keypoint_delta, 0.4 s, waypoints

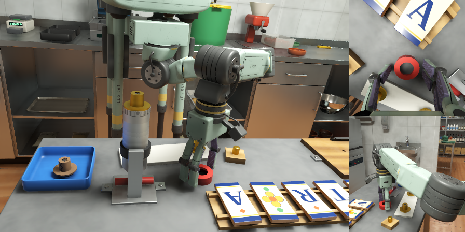R 93 363 523, 0 100 0, -67 0 -74, 75. Camera 386, 4 41 91, 100 -9 0

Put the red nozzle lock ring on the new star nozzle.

R500500500481501478519501522
